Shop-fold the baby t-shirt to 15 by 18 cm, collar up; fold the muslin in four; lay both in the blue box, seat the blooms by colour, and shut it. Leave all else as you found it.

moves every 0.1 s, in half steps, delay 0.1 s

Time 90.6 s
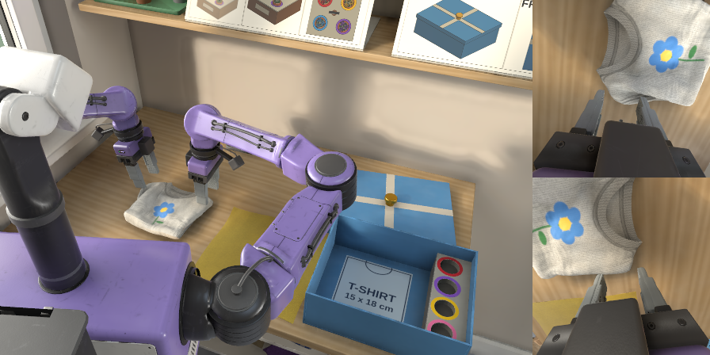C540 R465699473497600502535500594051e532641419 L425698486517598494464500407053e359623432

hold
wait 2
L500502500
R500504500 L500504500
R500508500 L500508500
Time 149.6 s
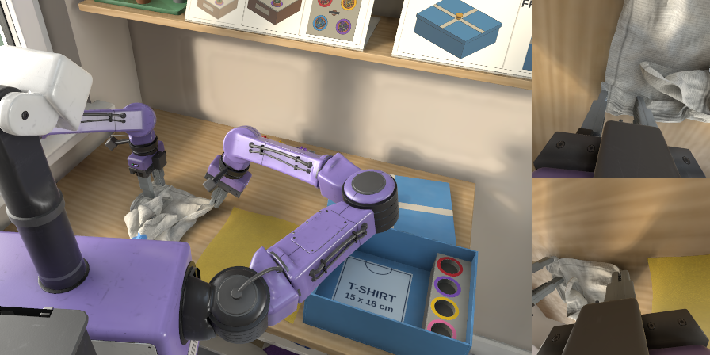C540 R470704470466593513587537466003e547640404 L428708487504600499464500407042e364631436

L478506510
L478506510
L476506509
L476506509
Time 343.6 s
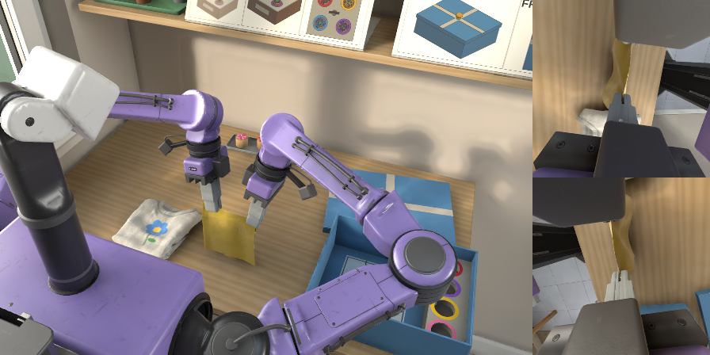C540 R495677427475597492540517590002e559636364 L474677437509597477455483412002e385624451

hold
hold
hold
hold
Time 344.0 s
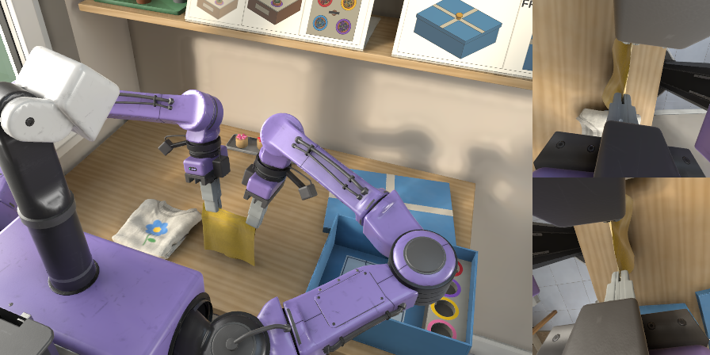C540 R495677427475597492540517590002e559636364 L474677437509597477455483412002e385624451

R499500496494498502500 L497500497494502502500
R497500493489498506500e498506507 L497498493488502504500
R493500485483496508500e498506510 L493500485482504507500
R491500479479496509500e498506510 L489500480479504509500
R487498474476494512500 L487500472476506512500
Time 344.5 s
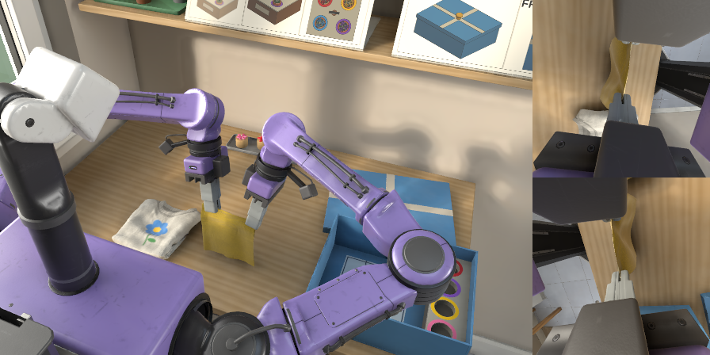C540 R495677425472595486538524589002e558637365 L473677435507595470454476414002e385625452

R485498469473494511500 L485500469473506514500
R484500467472494513500 L484500467470506514500
R485500466470494514500 L484500467470506514500
R486500470472494513500 L485500469470506514500
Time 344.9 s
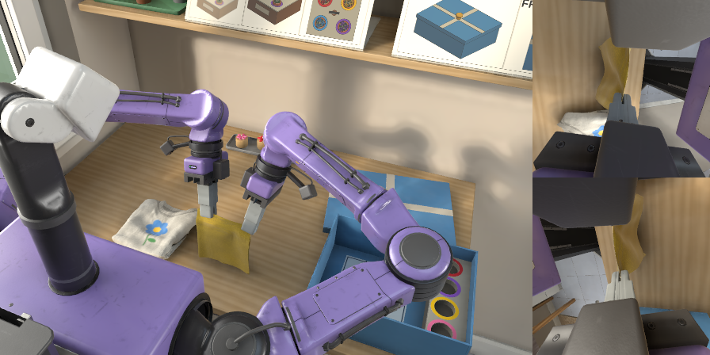C540 R493677421468591474534537587002e558637367 L471677431500591459454463419002e387626452

R489500473473494511500 L489500473474506513500
R491500479478494510500 L491500479478506510500
R494500487482496509500 L494500487483504508500
R497500493487498506500 L495500494487504506500
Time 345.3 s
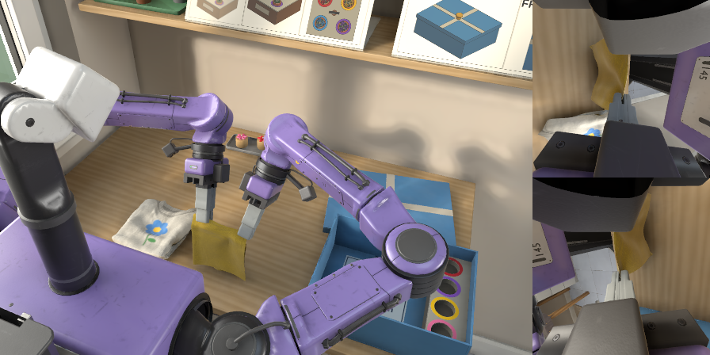C540 R491677417463584460528551581002e557637369 L469677427492584446454449427002e390628452

R500500503491498505500 L500500503491502505500
R513504528 L513504528
R527510555e485508535 L525510557e537520498
R539522579e478514546 L539522579
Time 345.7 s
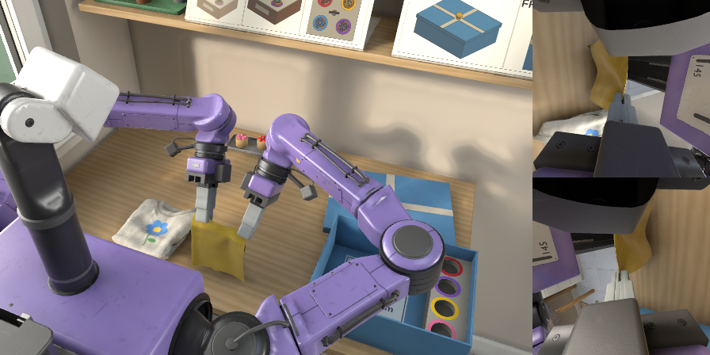C540 R492677419462582457526555580002e556637371 L470677430490582443455446429002e392629452

R543536591e473520555 L543536591
R543548591502500499500e473524553 L543550591
R541560585503500497500 L538560585504500499500
R536570576505500496500 L535570578506500498500
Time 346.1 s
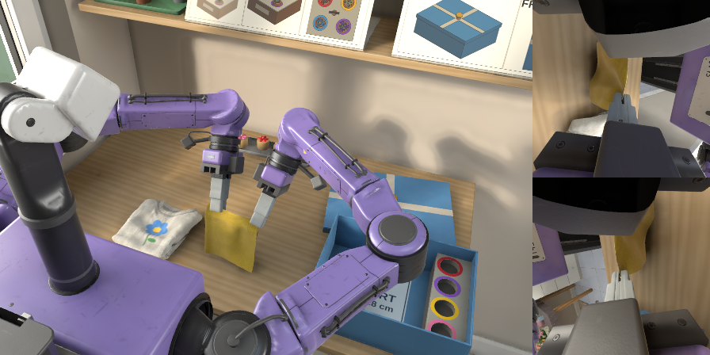C540 R498682431461581456526555579002e553639377 L476682441490581443455445430002e399633452

R533578569507502497500 L531578570507498497500
R528580560507502497500 L528580560507498497500
R524578552507502497500 L523578551507498497500
R521572542507502497500e488540520 L518572542507498497500
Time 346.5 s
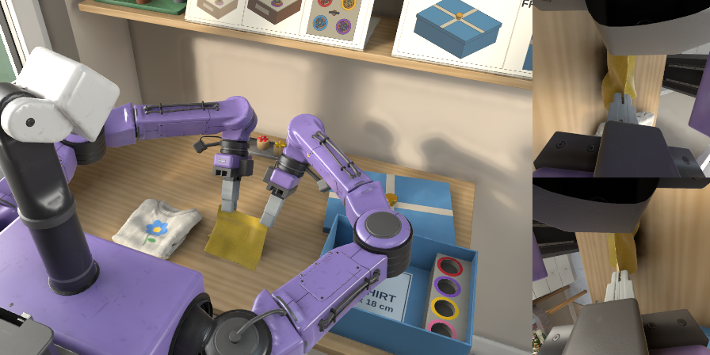C540 R503695442462583459527552581002e549646385 L481695452492583445455448428002e408642450

R518564535507502497500e491542515 L515564534507500497500
R513554528e492534512 L513554528
R510544522e492528512 L510544522
R508532517 L509532518
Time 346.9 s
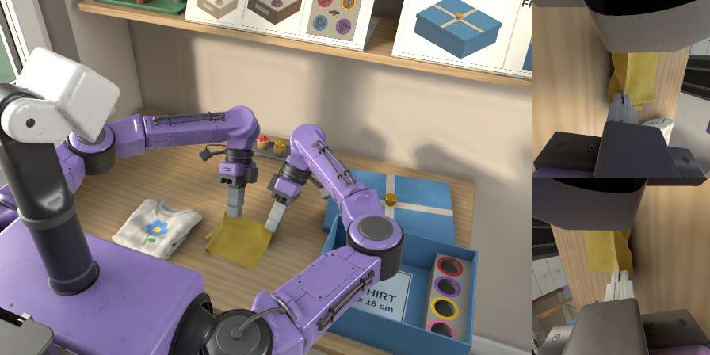C540 R505703447463585462528550582002e547651387 L483703457493585447454451426002e412647449

R506522513 L506524513
R503512507
hold
R501502502
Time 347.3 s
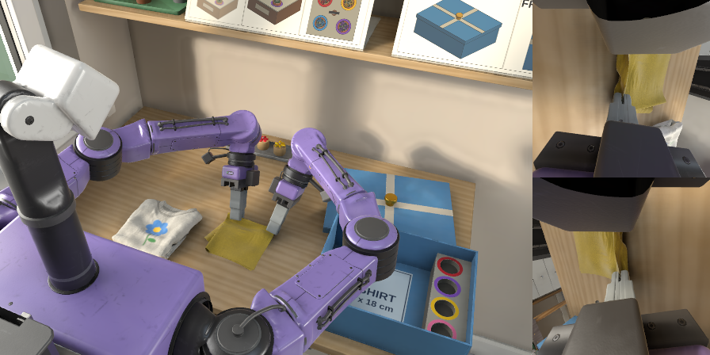C540 R506706449463585462529549582002e546653388 L484706459493585448454451426002e415649448

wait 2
R500496500502500499500 L501496502
R500492500503502497500 L501492502502502499500
R500484500505506496500 L501484504506504498500e494496502
R500478500507510497500 L502478506507506497500e493490501
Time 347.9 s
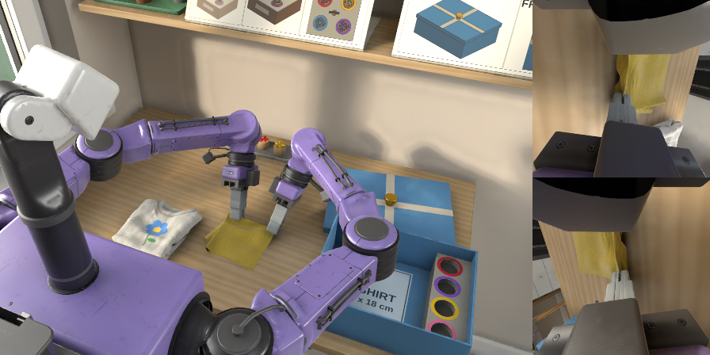C540 R506706449464585463529548582002e547652388 L484706459493585448453451426002e415649448

R500474500509512495500 L502474506509506495500
R499474498509512495500 L503474507509508495500
R502480499509512495500 L505480506509508495500
R500486500509514495500 L505486509509510495500
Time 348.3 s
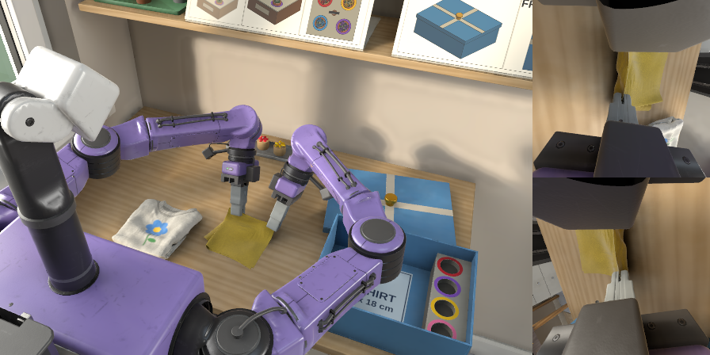C540 R506702449464588469535544583002e549650385 L485702460494588452450456426002e414647448

R501492502509514495500 L505492509511510494500
R501496502509516495500 L506496511511512494500
R501498502511516494500 L506498511511512494500
R501498502511516494500 L507500512509514495500
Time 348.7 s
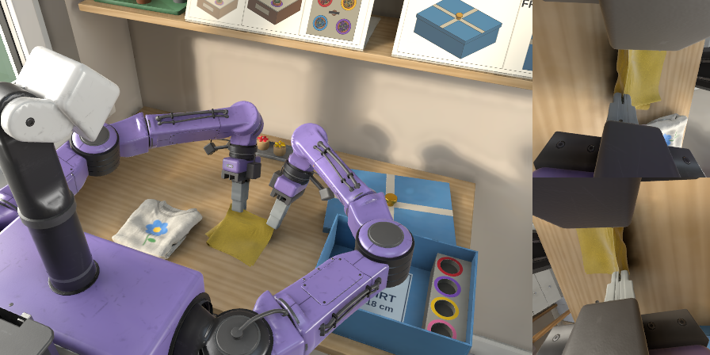C540 R506701449464590475542539582002e551650382 L486701461494590457445461426002e414645448

R501500502508516494500 L509500511509514495500
R501500502508516494500 L507500512508512494500
R503502503506514495500 L507500512508510494500
R503502503506512495500 L507502512506508495500
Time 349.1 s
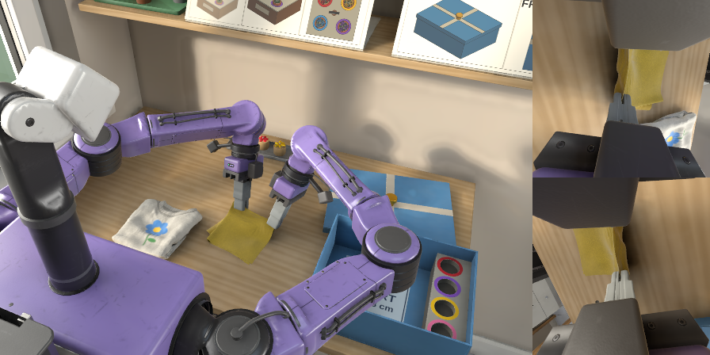C540 R506701449465592483550534579002e553649379 L487701463494592462439466429002e415645447

R504506505506510495500 L509506514506508495500
R505510506506510495500 L511512514506506495500
R506516508505510496500 L511516514506506495500
R506518511505508496500 L510518515505506496500
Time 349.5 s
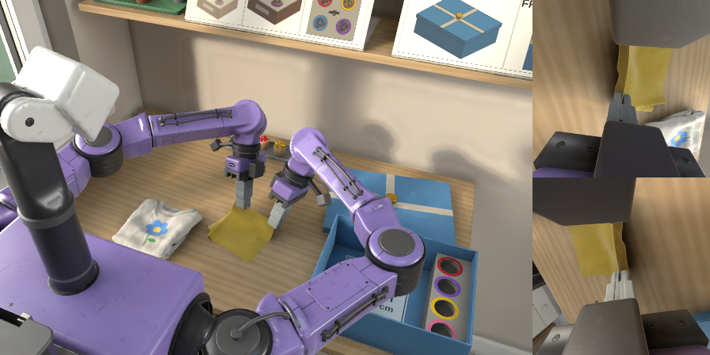C540 R507702450466593487555531578002e554649378 L488702465494593464436469430002e416646447

R506518511505506496500 L509518514505504496500
R508518509 L507518512503504497500
R505512506503504497500
hold
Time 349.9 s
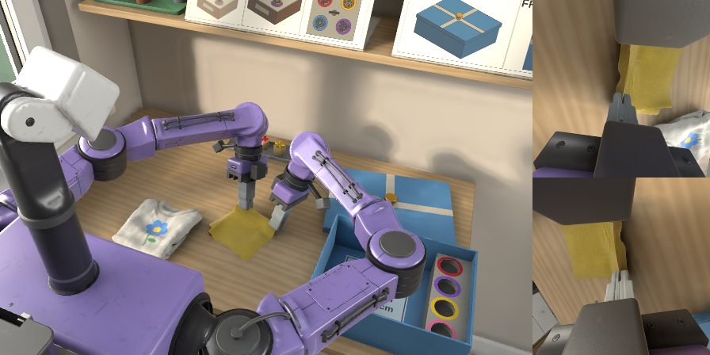C540 R508704451468594490558528576002e554650378 L490704467495594466434472431002e418647446

hold
R500500500500500500500
hold
R500500500
R500500500500500500507 L500500500500500500510
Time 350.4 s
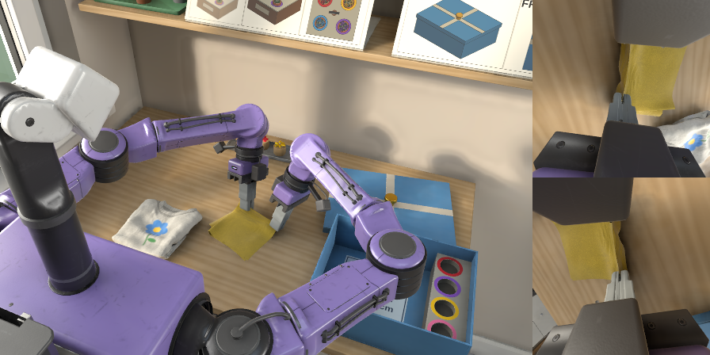C540 R508705452468594491559527576002e554650378 L490705467496594467433473431002e419648446

L500500500500500500506
hold
R500500500500500500497
hold
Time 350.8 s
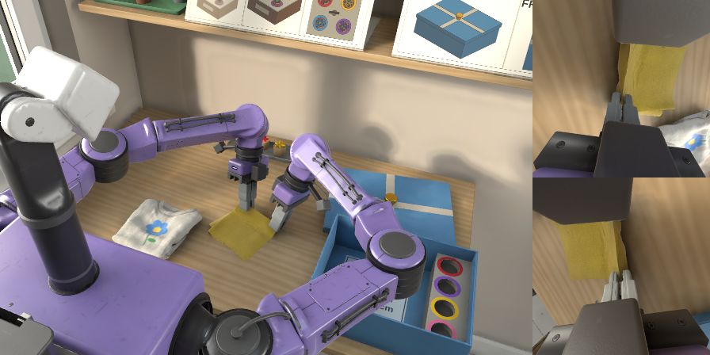C540 R508705452468594491559527576008e554650378 L490705467496594467433473431007e419648446

R500500500500500500506
hold
hold
R499500498500500500509 L500500500500500500509
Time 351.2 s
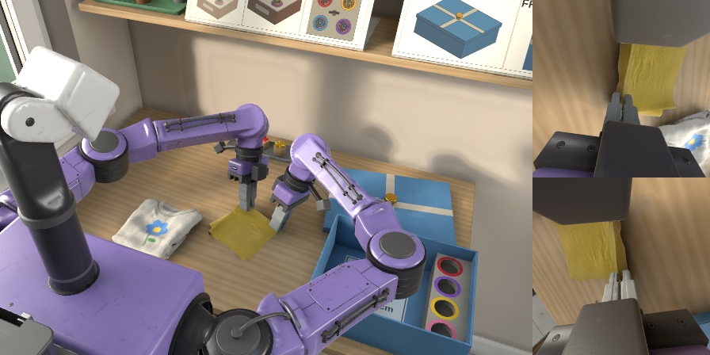C540 R508705452468594491559527576006e554650378 L490705467496594467433473431007e419648446

hold
R500500500500500500505 L500502500500500500514
R501500502502500499500 L501500502502500499500
R503496503 L501496502503500497500
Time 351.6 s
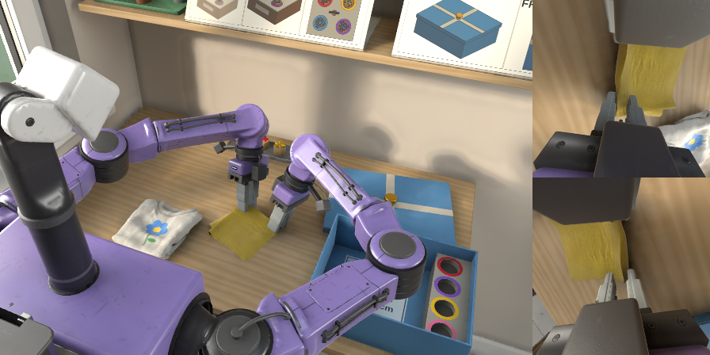C540 R508705452468594491559527576020e554650378 L490705467496594467433473431021e419648445

R503492503505502496500 L501492504505498496500
R504488505506502495505 L501488504506498495505
R503484503508502494500e503498495 L502484506508498494500
R501482504508502494500 L503480503508498494500
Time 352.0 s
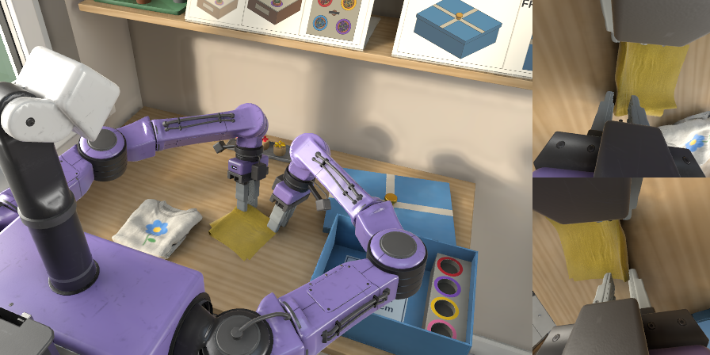C540 R508705452469595493560525576025e555650377 L490705468497595469433475430026e417647446

R500476503509502492500 L501476502509498492500
R500470500509502492503 L500470500509498492503
R499464498511504491500 L500464497511498491500
R496462495511504491500 L497462497511498491500e464472513
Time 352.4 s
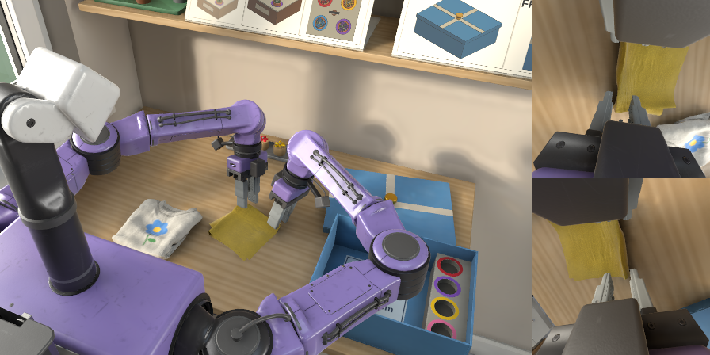C540 R509702453473596497561519576028e555649376 L491702468501596473433480429029e414644448

R497464497510504490500 L497464497510498490500e466478515
R497468497508502491500 L497468497508498491500
R499478498
L499486498
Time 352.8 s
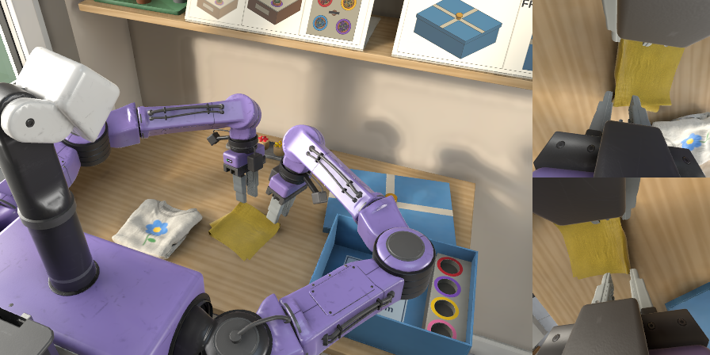C540 R508696452478597503564512576028e556645374 L490696468506597479433488427029e408639450

hold
hold
hold
R495500497503500500500 L492502496501500502500
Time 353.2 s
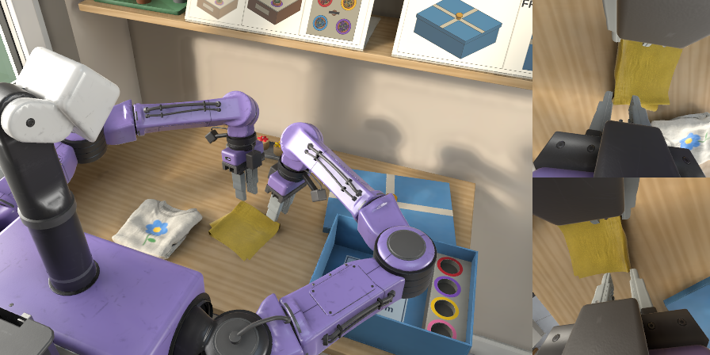C540 R508695452479598504564511576028e556644374 L490695468507598479433489427029e407639450

R491502495507500502496 L482504494503500500496
R484504490511502504500 L466506489504500502500
R477506485517502505493 L452508485507502502495
R468508480521504506500 L438510481508502504500
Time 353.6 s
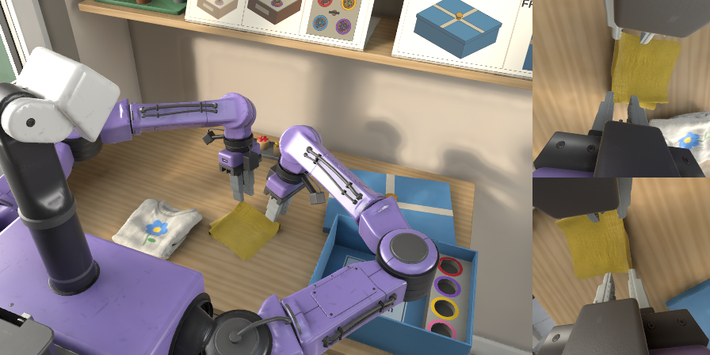C540 R507695451478597508564508576020e557645372 L487695467507598481433490426020e403638452

R461510477523504510494 L431514476510502502495
R457510478524504511500e520528461 L431516476510502502500
R455512482523502512496 L436518478510504502495e432490511
R453514487521502514500 L448520480510504502500e448496509
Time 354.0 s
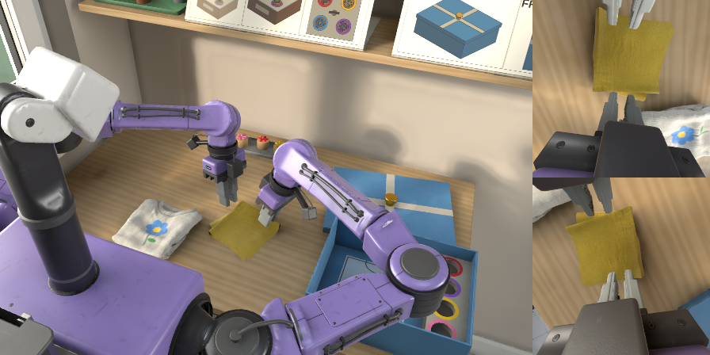C540 R501697448473594521565502576009e560649366 L477698463505599486432494427009e392635454

R452516492518502516500 L461520483510504502500e461502506
R448520496517502517500 L472524484508504501500
R443524500518500519491 L480526488508504501491
R442528501517500517500 L486530489510504500500
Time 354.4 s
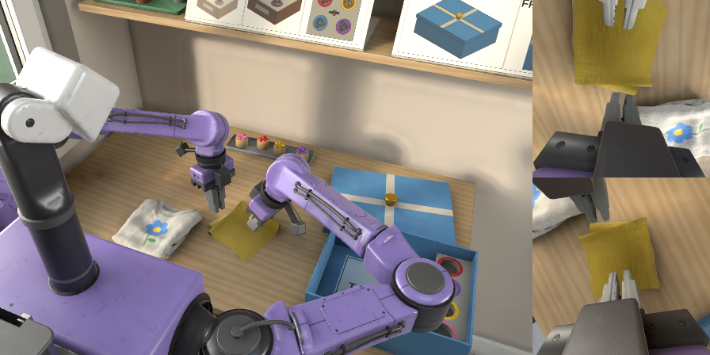C540 R494699447467590528566500575000e561652363 L472700461505599491431496428000e387635455

R444530501515500516500 L488532492509504498500
R457528501510500512500 L492530493
R472524500508500509500 L495528497504502499500
R486522501 L499524498
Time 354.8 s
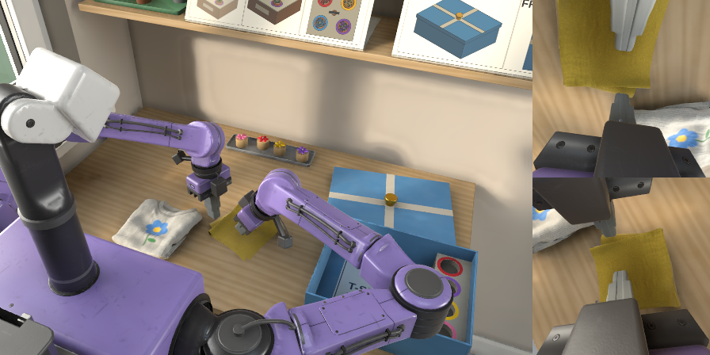C540 R486704447460585535566500575000e561656363 L470705460505600495430500429000e385636455

R494520499 L499520498
R499516498 L502516499
R500514500 L500514500
hold
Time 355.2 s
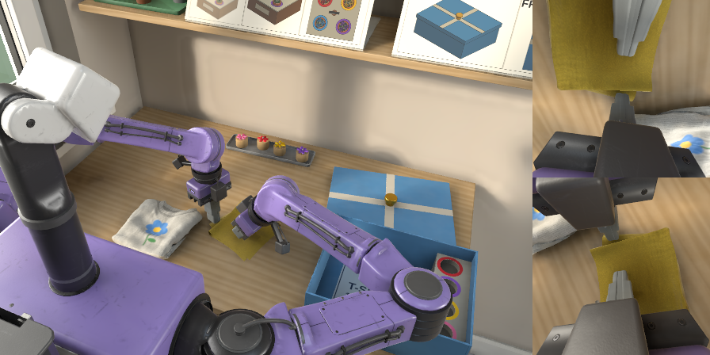C540 R485706447459584536566500575000e561657363 L470708460505600495429500429000e385637456

hold
L500502500
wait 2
L500502500501500502500
L500502500504500505500
L500504500505500506500
